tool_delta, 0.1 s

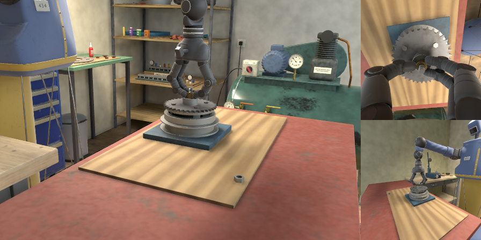R 39 241 1055, 0 100 0, -81 0 59, 16, tips 0 -21 159, 15 17 160, -15 17 160. Camera 374, 1 29 96, 100 -3 0

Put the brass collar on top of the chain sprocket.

R501500500500500500499t500499500i500499500m500499500
